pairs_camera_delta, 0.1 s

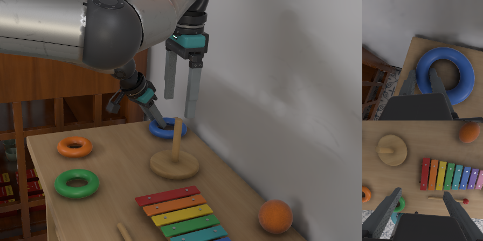R -4 -36 848, -9 90 43, 44 42 -79, 80. L -66 4 1268, 36 61 70, 70 32 -64, 25. Camera 569, 9 -90 -43

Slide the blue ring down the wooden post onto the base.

R: position x=+0 y=+0 z=+0 | L: position x=+3 y=-18 z=-17 rotation rx=-0.1 ry=+0.0 rz=+0.0 grip=-24
